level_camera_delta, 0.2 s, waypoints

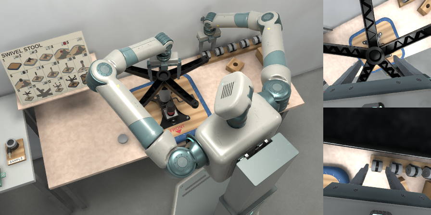R 203 1668 1341, -2 100 5, 95 0 33, 64. L -40 1423 978, 0 100 0, 100 0 7, 122. Base. Camera 1784, -3 87 49, 100 4 0

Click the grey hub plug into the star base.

R500500500 L487469491 B500500500
